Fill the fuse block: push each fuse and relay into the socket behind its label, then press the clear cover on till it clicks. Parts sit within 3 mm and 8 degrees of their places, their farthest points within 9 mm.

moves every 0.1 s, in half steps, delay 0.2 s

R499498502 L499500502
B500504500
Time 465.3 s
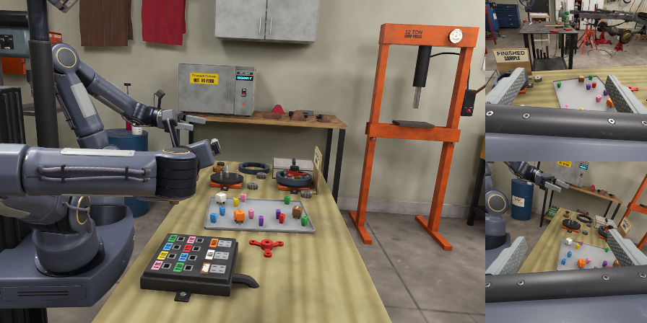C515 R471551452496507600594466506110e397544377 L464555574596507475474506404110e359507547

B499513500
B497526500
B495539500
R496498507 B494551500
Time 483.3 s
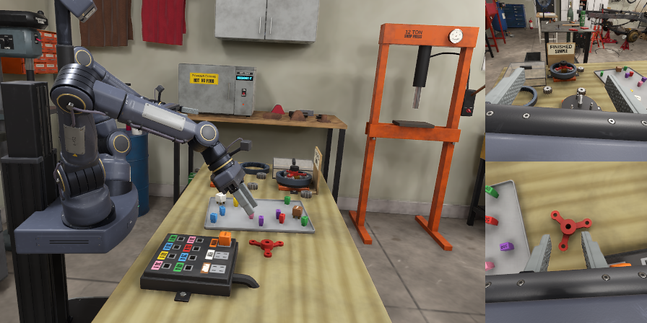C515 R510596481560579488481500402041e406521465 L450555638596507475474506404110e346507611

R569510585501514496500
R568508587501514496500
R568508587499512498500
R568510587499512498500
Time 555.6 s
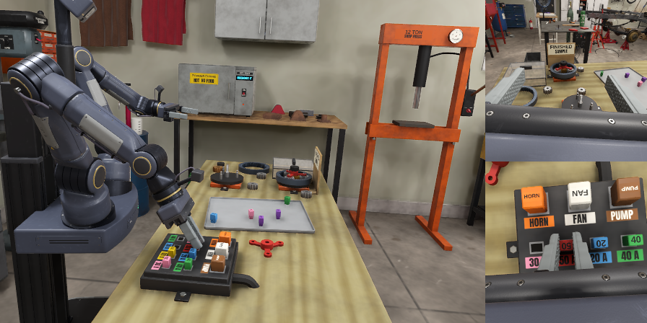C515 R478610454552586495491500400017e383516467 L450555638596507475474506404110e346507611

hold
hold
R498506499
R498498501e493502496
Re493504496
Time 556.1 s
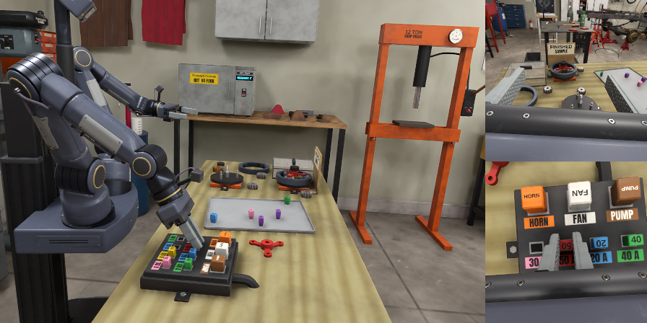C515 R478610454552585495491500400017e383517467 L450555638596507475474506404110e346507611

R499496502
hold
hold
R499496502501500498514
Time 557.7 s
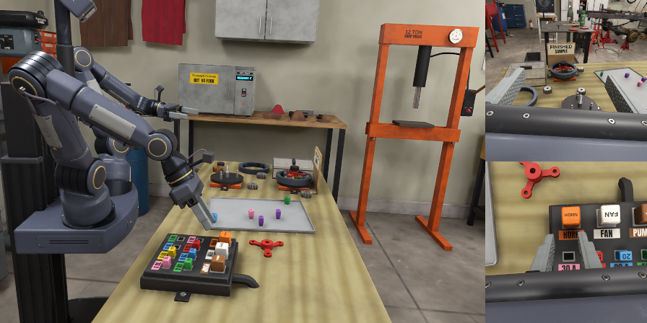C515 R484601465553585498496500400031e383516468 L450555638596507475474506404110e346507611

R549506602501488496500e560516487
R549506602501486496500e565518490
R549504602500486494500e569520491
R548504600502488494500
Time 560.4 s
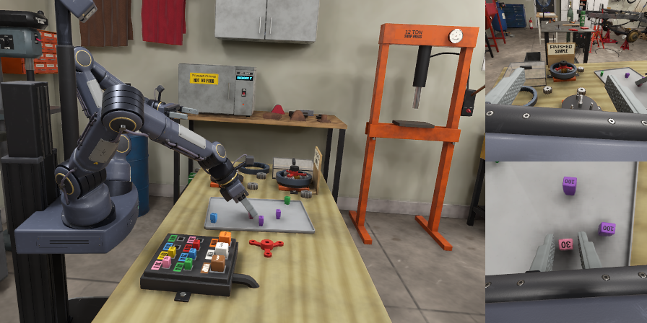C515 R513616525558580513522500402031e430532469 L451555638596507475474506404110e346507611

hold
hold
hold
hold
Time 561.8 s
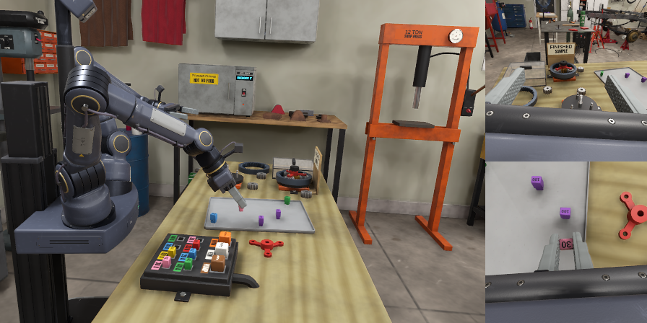C515 R503604508559580508513500401017e409521467 L451555638596507475474506404110e346507611

R443494406499514502500
R450496416500512500500
R456496422500512500500
R466498440500510500500
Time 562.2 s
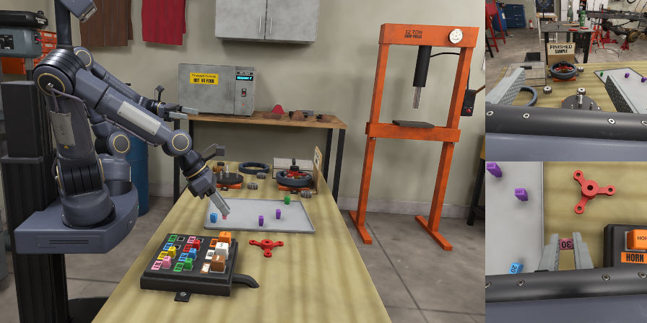C515 R493602490559580502504500400017e392513473 L450555638596507475474506404110e346507611

R473502457500508500500
R479502467
R480502469499504502500
R480502469499504502500
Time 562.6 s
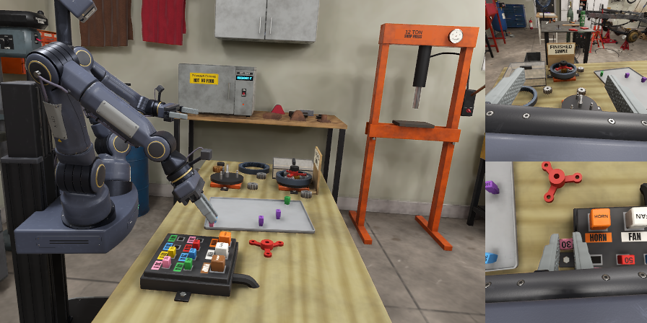C515 R485602476560580498497500400017e386509481 L450555638596507475474506404110e346507611

R481504467500506500500
R481512467e485510475
R483518474500504500500e490512472
R490516485e496508480
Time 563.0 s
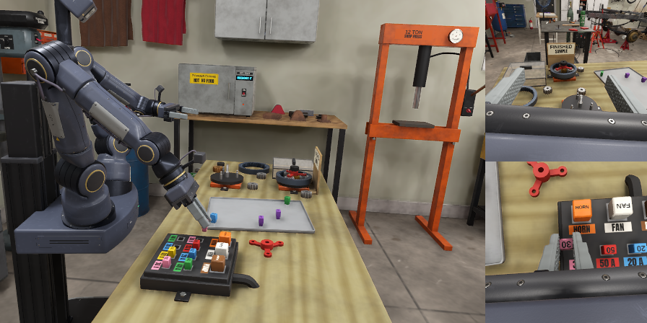C515 R481603469559581496493500400017e384509482 L450555638596507475474506404110e346507611

Re500504494
R498500499
hold
hold
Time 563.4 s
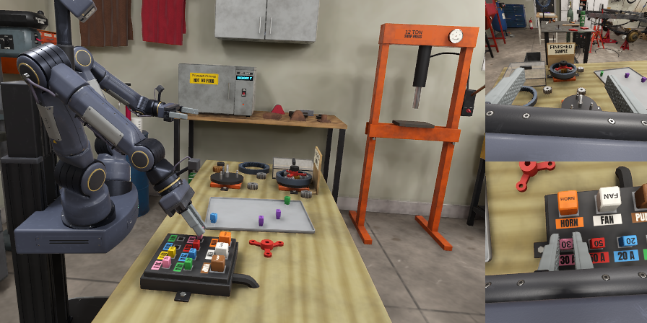C515 R479606465559581495492500400017e383510477 L450555638596507475474506404110e346507611

R500502500
R500506500
R499510502
R498516501
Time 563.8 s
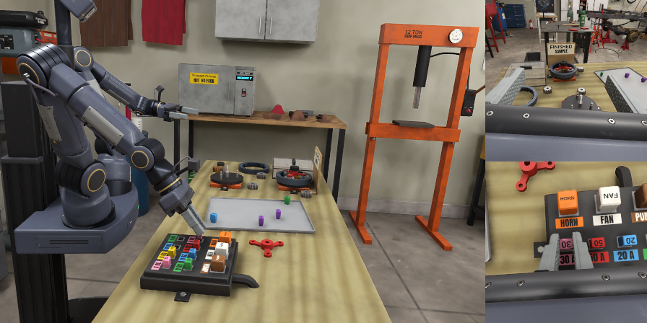C515 R479606465559581495491500400017e383510477 L450555638596507475474506404110e346507611

R498520499
R500524500
R500520500500500500500
hold
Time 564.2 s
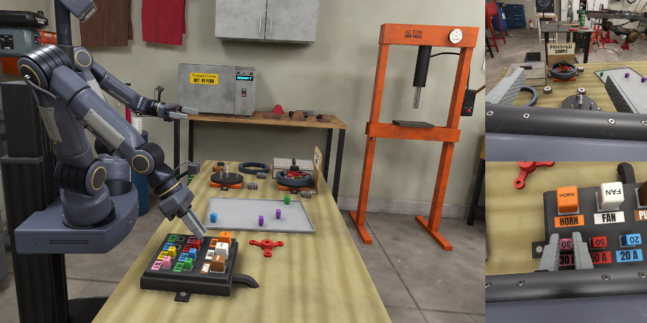C515 R479609465559580495491500400017e384511476 L450555638596507475474506404110e346507611

R498514499
hold
R498512499
R498506499e494504492
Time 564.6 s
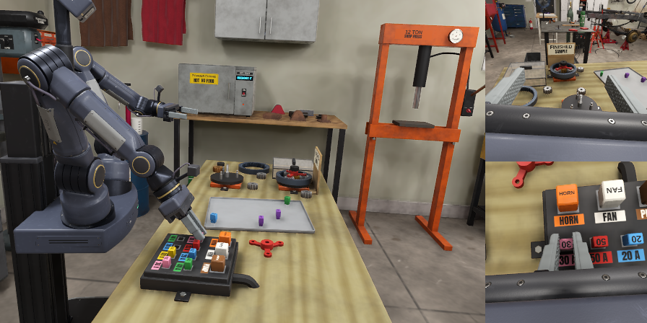C515 R479609465559580494491500400017e385512475 L450555638596507475474506404110e346507611

R498498499e490504493
R498496499
hold
hold
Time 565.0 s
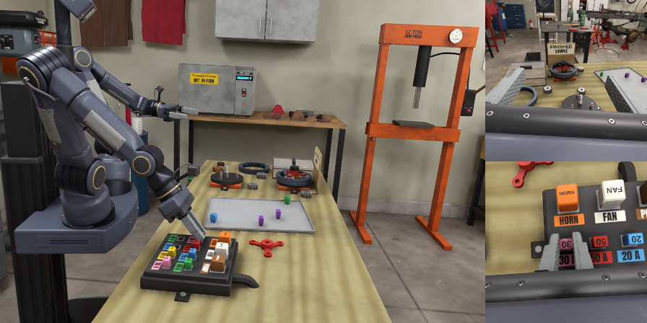C515 R479609465559580495491500400017e384512474 L450556638596507475474506404110e346507611

hold
R498498501
hold
hold
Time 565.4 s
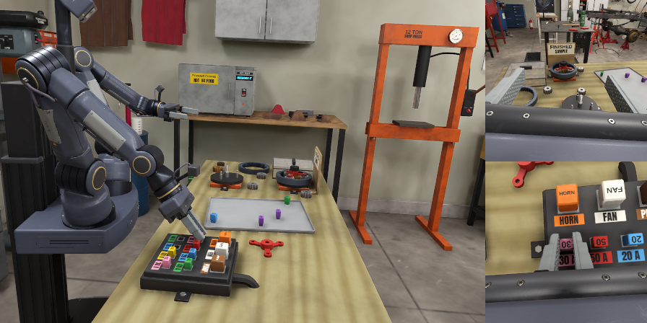C515 R479609465559581495492500400017e384512474 L450555638596507475474506404110e346507611

hold
R498498499500500500510
hold
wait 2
R499492502
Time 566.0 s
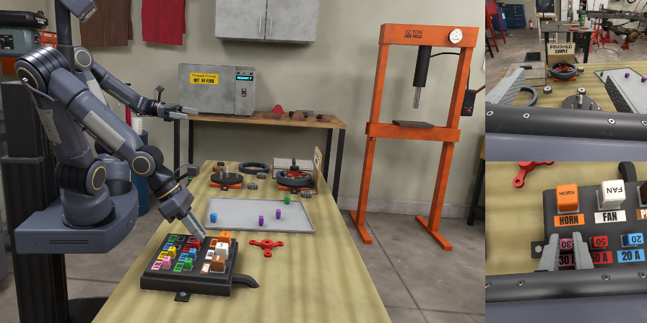C515 R479609465560580495492500400024e384512474 L450555638596507475474506404110e346507611

R499476502e484498506
R501462511500502500500e478496512
R502462536501504502500e479498508
R505466560501508502500e485500500
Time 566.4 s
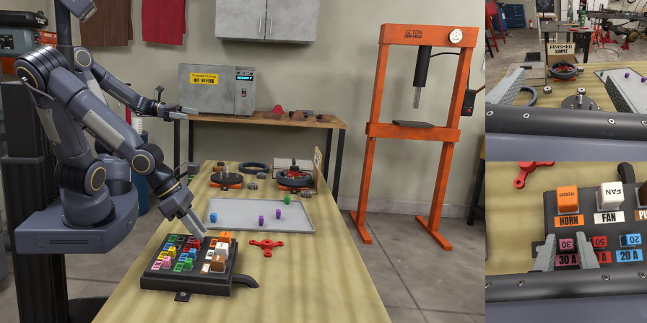C515 R479608465559580495492500400027e382512474 L450555638596507475474506404110e346507611

R510476580500512500500e502496509
R512486593500514500500e522486525
R511496603499514502500e539480543
R513498604502514501500
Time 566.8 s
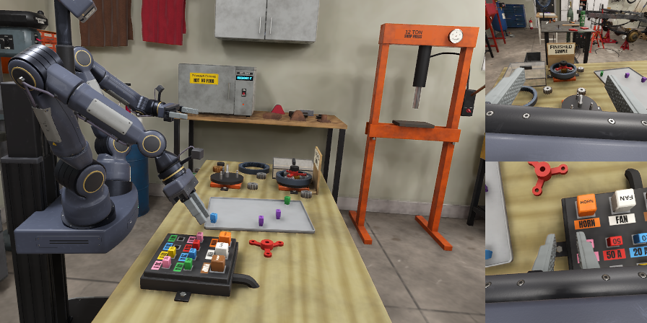C515 R480600475558581492486500401027e380511476 L450555638596507475474506404110e346507611

R511506602502516501500e549464609
R511510602502516501500e549464644
R509518595500514500500e543476650
R507530581502514501500e542492633
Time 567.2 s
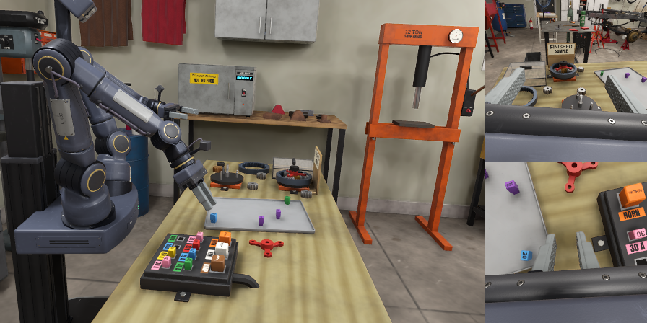C515 R482601496556582486476500403027e389506490 L450555638596507475474506404110e346507611

R504538556502510501500e539504601
R502536528
R500524508
R499510502500500500500
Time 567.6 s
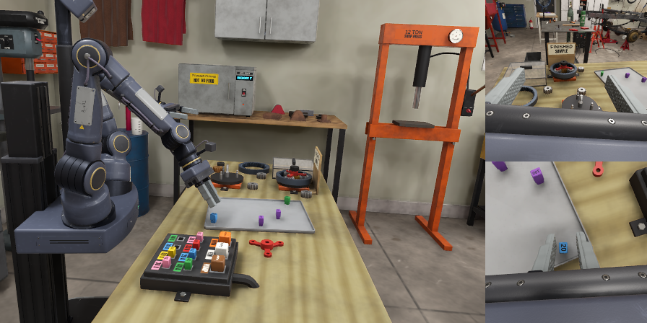C515 R484606513554582481467500406027e397503518 L450556639596507475474506404110e346507611

hold
R498498499
R499498498
R499508498
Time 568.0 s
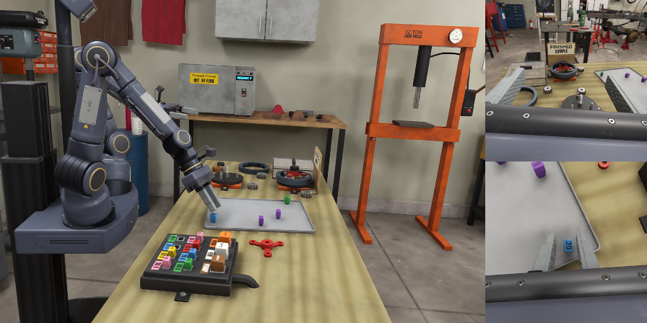C515 R485609514554582481467500406027e400504523 L450555638596507475474506404110e346507611

R499520496
R499528498
R499528498
R499522498
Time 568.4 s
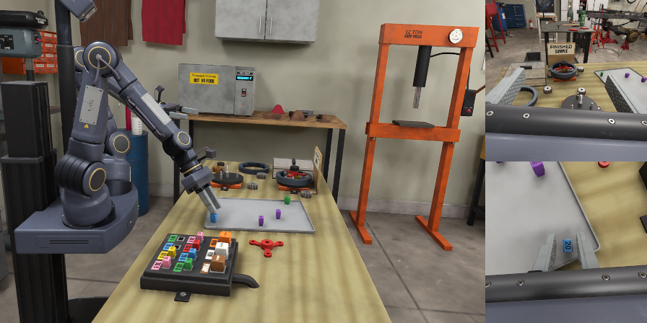C515 R485611514554582481467500406027e401504525 L450555638596507475474506404110e346507611

R499512498
R498506499
hold
hold
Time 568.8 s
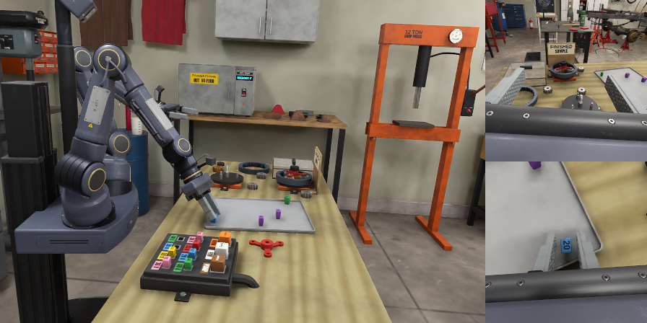C515 R485616513554582481467500406027e405506531 L450555639596507475474506404110e346507611

hold
R500498500500500500473
hold
hold
hold
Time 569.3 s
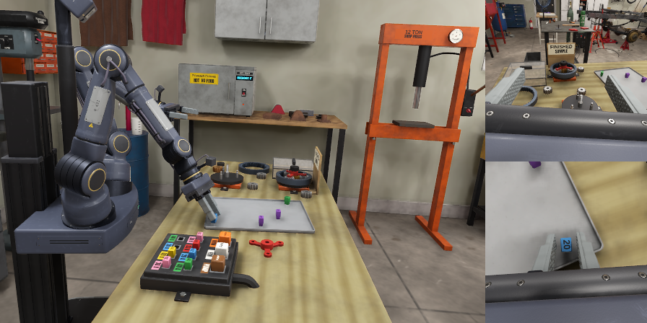C515 R485616513554582481467500406027e405507531 L450555638596507475474506404110e346507611

hold
hold
hold
hold
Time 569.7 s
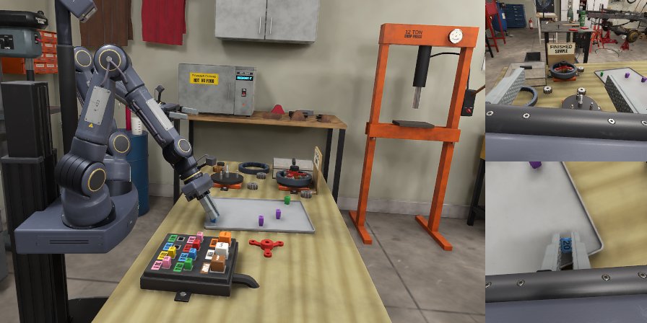C515 R485616514554582481467500406013e405507531 L450555638596507475474506404110e346507611

R499490498
R499472498
R495458490502504501500
R490452472502512501500
R487458454500522500500
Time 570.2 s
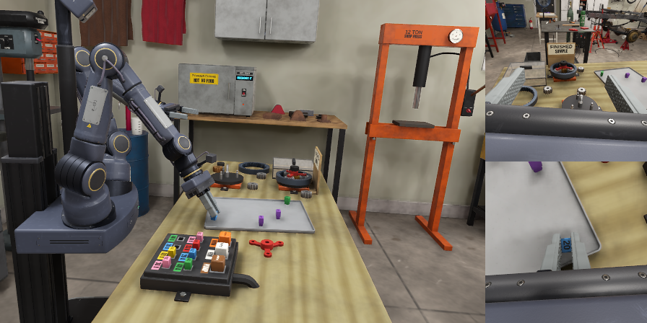C515 R485613513554582481467500406013e403505528 L451555639596507475474506404110e346507611

R483468445498532499500
R482480442498536499500
R480486442500538500500
R480490440500540500500
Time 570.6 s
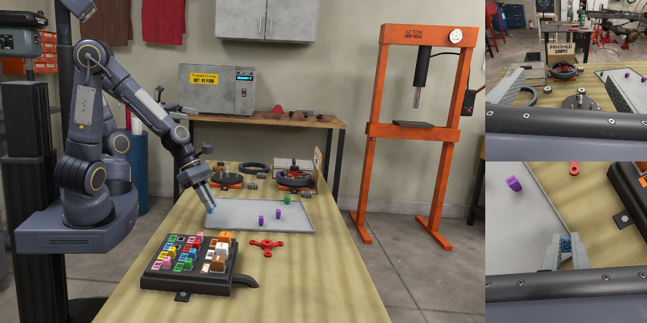C515 R482606505551582474454500411013e396503518 L450555638596507475474506404110e346507611

R480492440500538500500
R480494440500538500500
R478494439500538500500
R478494441500538500500
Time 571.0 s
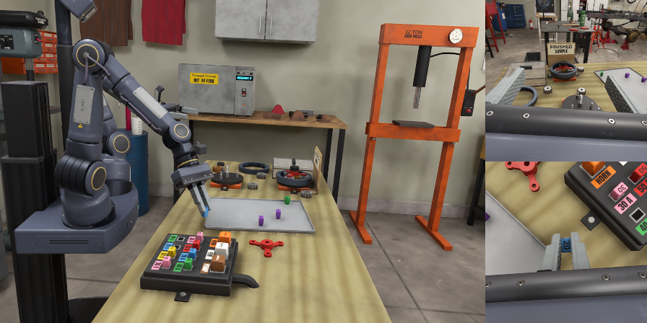C515 R478603492541582460430500429013e396503520 L450555638596507475474506404110e346507611

R478494441499538502500
R478496441499538502500
R478496441498540499500
R477496443498538499500
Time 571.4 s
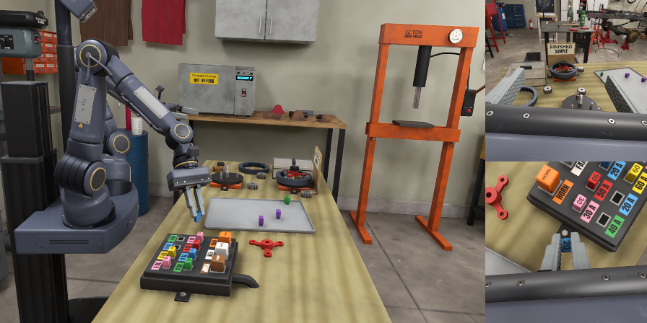C515 R473602480528582451413500451013e398504521 L450555638596507475474506404110e346507611

R477496443500538500500
R477498443500538500500
R477500443500538500500
R477502445500538500500e545516518
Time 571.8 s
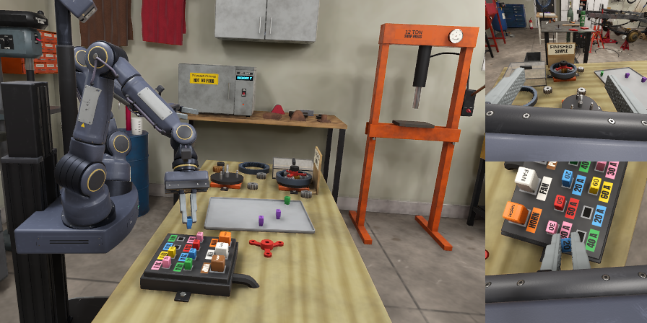C515 R469602468514582445403500476013e403505523 L450555638596507475474506404110e346507611

R480504454500532500500e557528554
R489502474498518499500e550530569
R497498491e527520543
Re506506514
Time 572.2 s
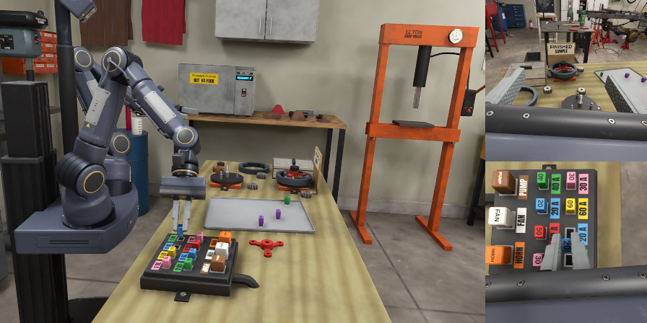C515 R465603458500582443400500500013e413508528 L450555638596507475474506404110e346507611

hold
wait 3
R499500502
hold
hold
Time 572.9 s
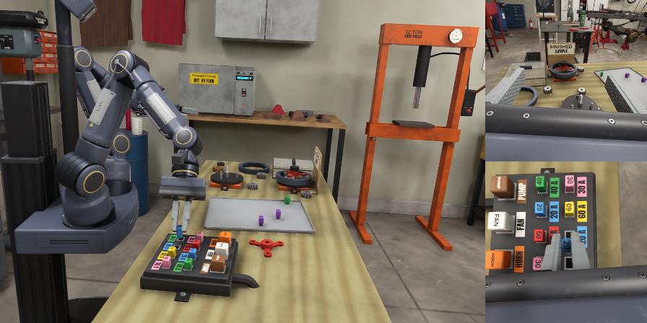C515 R465602457500582443400500501013e416511533 L450555638596507475474506404110e346507611

hold
R498486499e487492488
R498472499e472484475
R498456499e460478465
R498448499e456478464
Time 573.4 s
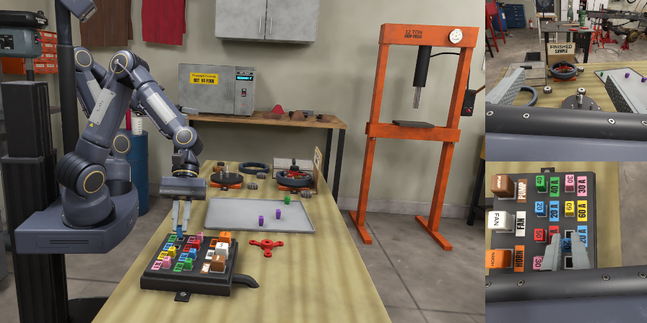C515 R465602458500582443400500501013e415510533 L451555638596507475474506404110e346507611

R498452499e461484470
R498466499e473490477
R498480499
hold
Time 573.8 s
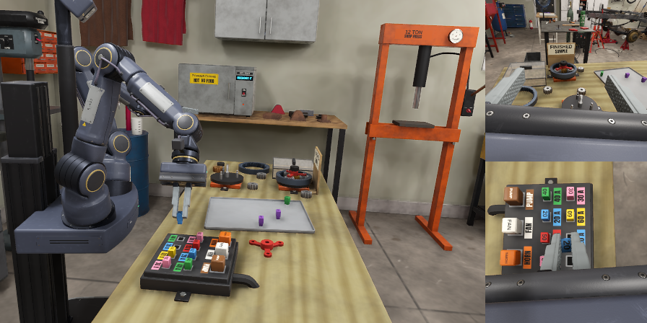C515 R465593458500582443400500501013e407506526 L450555638596507475474506404110e346507611

hold
hold
hold
R498494499
R494484498500502500500
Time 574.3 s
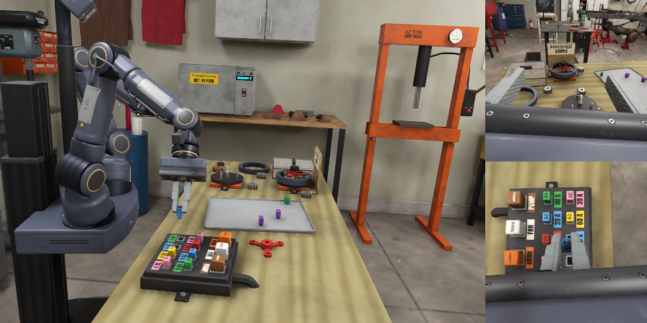C515 R465590458500582443400500501013e405505524 L450555638596507475474506404110e346507611

R490474497e477492481
R487466496500504500500e466490467
R483464493500506500500e461490457
R480466490500506500500e457492448
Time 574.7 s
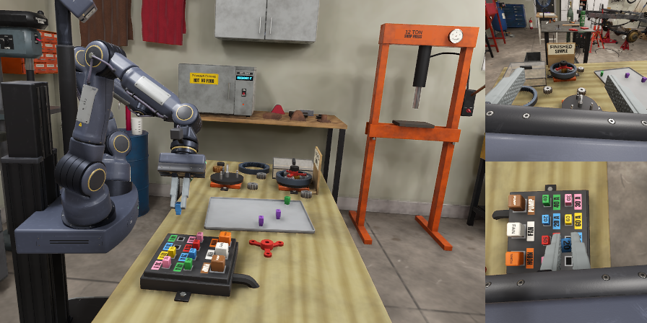C515 R464587457499582443400500502013e402504523 L451555638596507475474506404110e346507611

R478472489500506500500e457494433
R481482488500506500500e463498422
R485490487500506500500e469506409
R490496491500504500500e473514400
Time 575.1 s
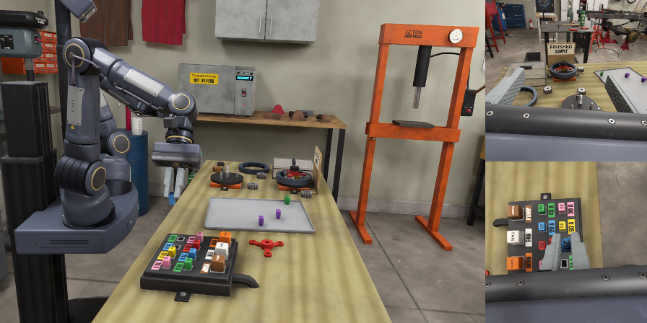C515 R460580456497582443400500506013e394503512 L450555638596507475474506404110e346507611

R492498493e478522399
R493498494500502500500e482526405
R497502497e492526421
R497506497500502500500e501514463
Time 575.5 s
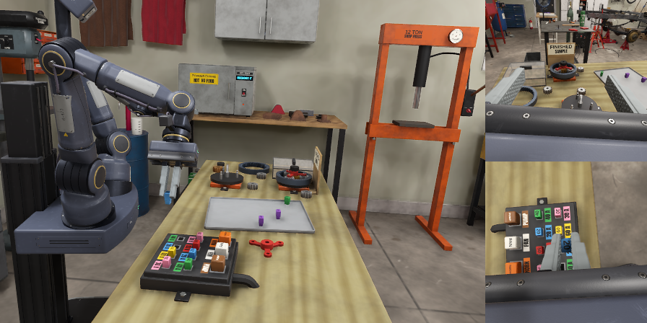C515 R458580454495582443400500508013e388505493 L450555638596507475474506404110e346507611

R497508495e504502495
R497510495498502499500e506500502
R499514496500502500500e508502494
R502518494500502500500e512506489
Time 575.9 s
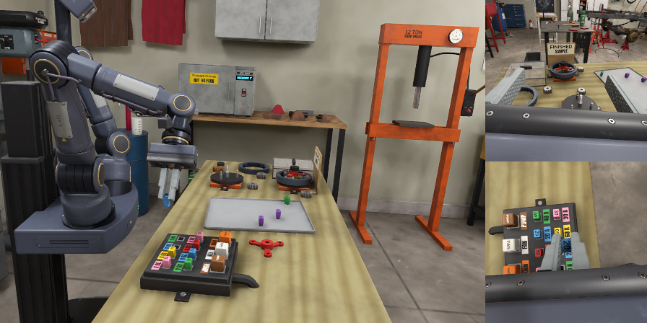C515 R458581453495582443400500509013e387508483 L450555638596507475474506404110e346507611

R506522495e515508486
R506526500e517508484
R510528503e521508485
R511528503e523508486
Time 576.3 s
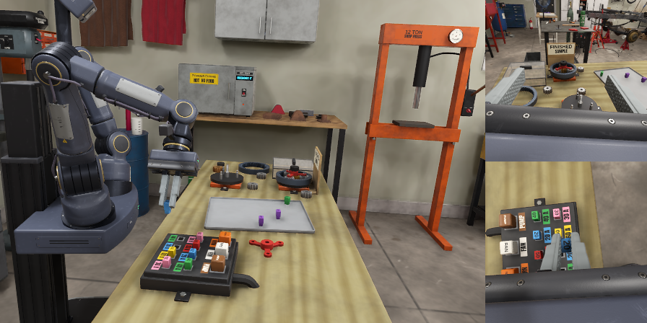C515 R459585452494582443401500511013e389509481 L450555638596507475474506404110e346507611

R515528506500498500500e522510488
R515524506e522508490
R513520506500498500500e517506492
R510514507501498498500
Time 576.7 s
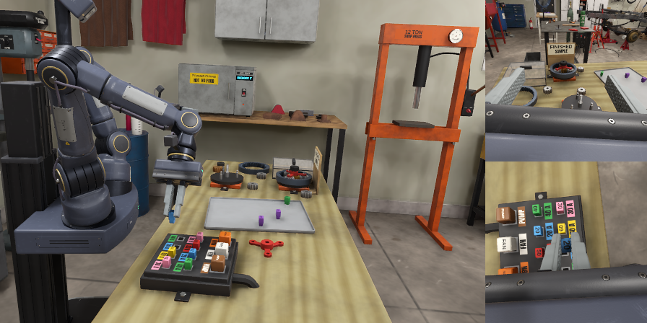C515 R462592452494582443400500510013e394511478 L450555638596507475474506404110e346507611

R505510506
R501504502500498500500
hold
hold
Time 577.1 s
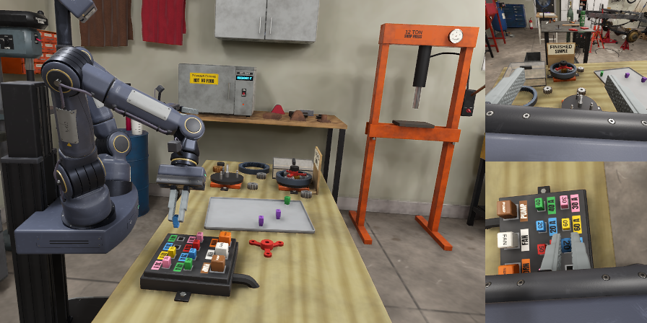C515 R464594453495582443400500509013e397512476 L450555638596507475474506404110e346507611

R499510502
R499524502
R499538502
R499542502
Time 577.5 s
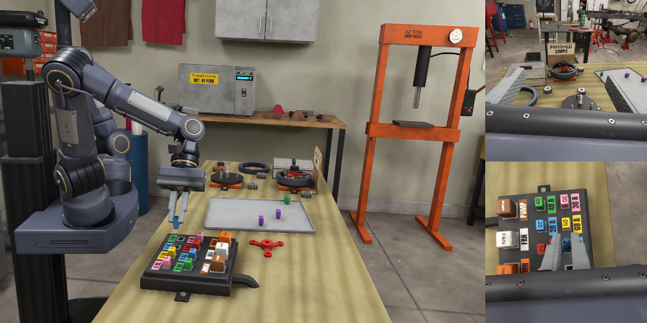C515 R464595453495582443400500508013e397512476 L450555638596507475474506404110e346507611

R499538502
R498528501
R498516501
hold
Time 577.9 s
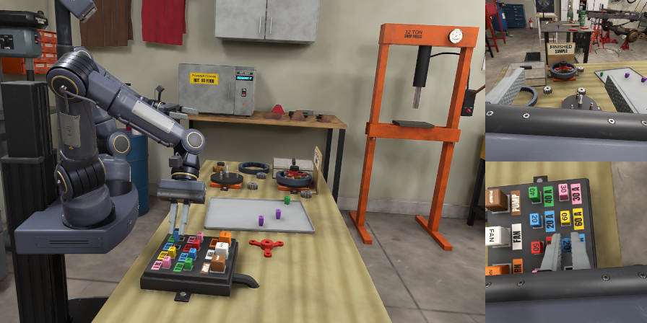C515 R464604454495582443400500508013e401515473 L450555638596507475474506404110e346507611

hold
R500498500
hold
R499502498
R499506498
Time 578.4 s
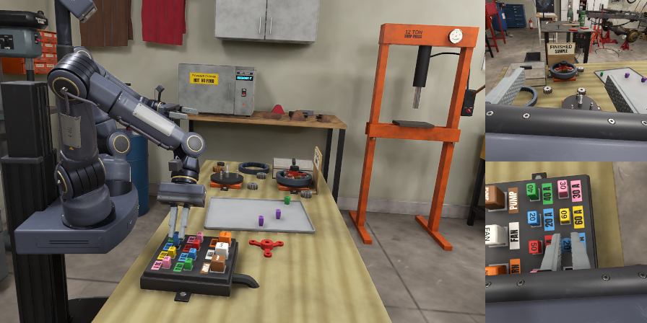C515 R464605454495582443400500508013e402516472 L450555638596507475474506404110e346507611

R498512499
R498516499
R498520499
R498522501
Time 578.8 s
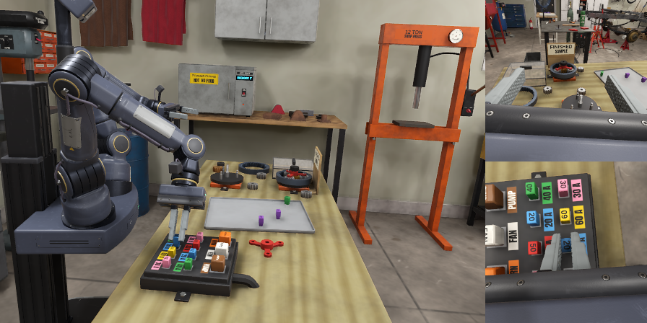C515 R464607453495582443400500508013e403516472 L450555638596507475474506404110e346507611

R499520502
hold
hold
hold
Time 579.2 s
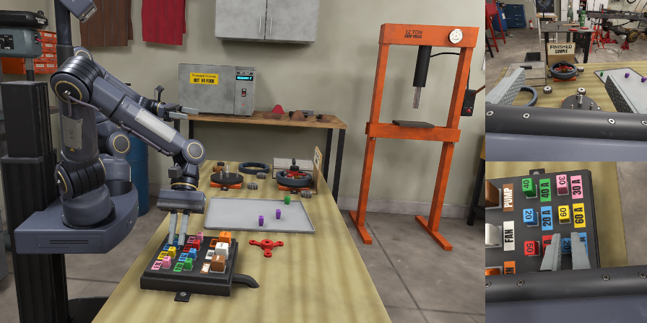C515 R464610453495581442400500508013e404517471 L450555638596507475474506404110e346507611

R499504502
R499498502
R499496502
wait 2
R499496502500500500514
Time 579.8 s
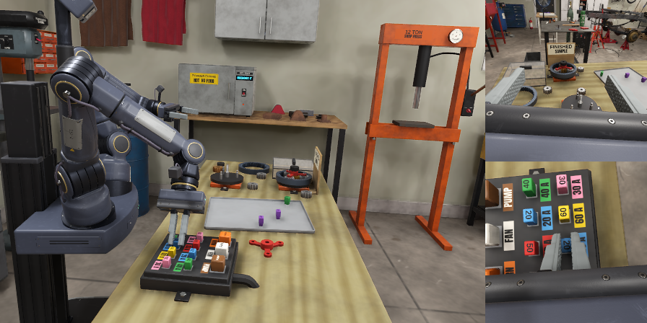C515 R464610453495582443400500508013e404517471 L450555638596507475474506404110e345508611

hold
hold
hold
hold
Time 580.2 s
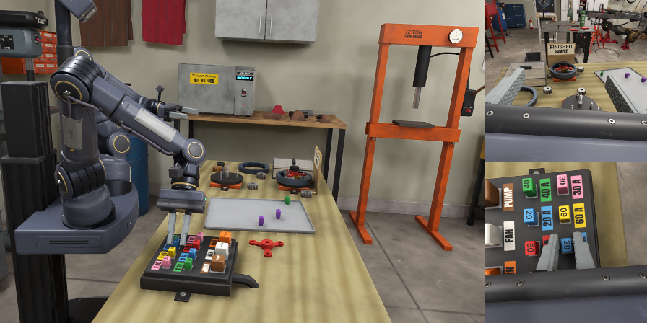C515 R464609453495582443400500508026e404517471 L450555638596507475474506404110e345507611

hold
R499488502
R501470502
R515458521499496498500
R536460548498488499500
R557468575498478499500
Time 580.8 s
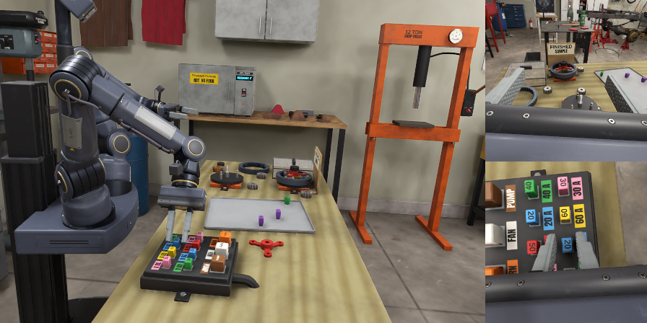C515 R464608453495582443400500508027e403516472 L450555638596507475474506404110e346507611

R570484588498474499500
R573494593498472499500
R573502593500472500500
R571502592500474500500e578536504
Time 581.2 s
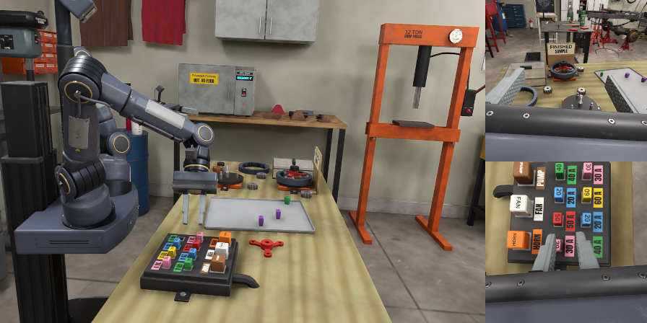C515 R474600466503581442400500496027e409517473 L450555638596507475474506404110e345507611

R573502593498474499500
R571504592498472499500
R571504592498472499500
R571502592499472498500
